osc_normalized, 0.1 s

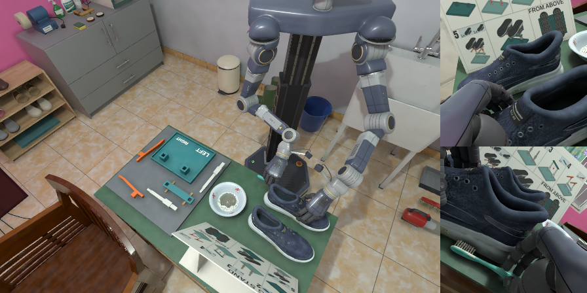R 459 -115 27, 25 -8 -96, 84 -47 26, 4, tips 12 34 124, 23 52 124, 3 53 125, -14 53 122, -28 52 109. L 577 -17 62, -20 -38 -91, -88 47 0, 71, tips 17 -1 124, 21 -86 125, 4 -89 125, -12 -92 122, -27 -89 109. Base. Camera 1005 -270 1039, -59 -9 -80, -9 99 -5

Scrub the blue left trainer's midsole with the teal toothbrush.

[-0.028, -0.105, -0.005, -0.004, 0.010, 0.063, 1.00, 0.000, 0.000, 0.000, 0.000, 0.000, 0.000, 0.000, 0.000, 0.000, 0.000, 0.000, 0.000, 0.000, 0.000, 0.000, 0.000, 0.000, 0.000, 0.000, 0.000, 0.000, -0.18, 0.000, 0.000, 0.000, 0.000, 0.000, 0.000, 0.000, 0.000, 0.000, 0.000, 0.000, 0.000, 0.000, 0.000, 0.000, 0.000, 0.000, 0.000]
